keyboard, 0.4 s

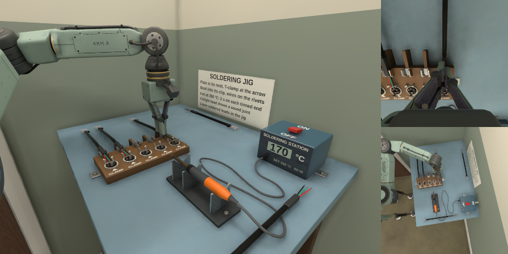R -89 236 561, 0 100 1, 79 -1 62, 0. Base. Camera 283, 0 38 92, 100 0 0

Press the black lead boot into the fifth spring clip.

> r7 z15
